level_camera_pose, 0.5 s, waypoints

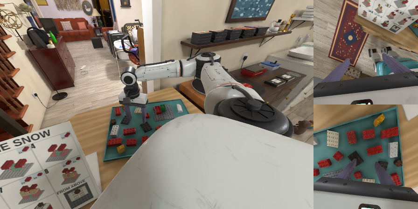R -108 469 427, 1 100 0, -98 1 22, 72. L -301 152 -210, 0 100 0, 50 0 87, 128. Base. Head -60 40. Camera 534, 0 65 76, 100 0 0
R473617357501600500402501522072 L425538197500600500550500587128 B500500500 E500500

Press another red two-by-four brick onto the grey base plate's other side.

R463619346500600500402500481072
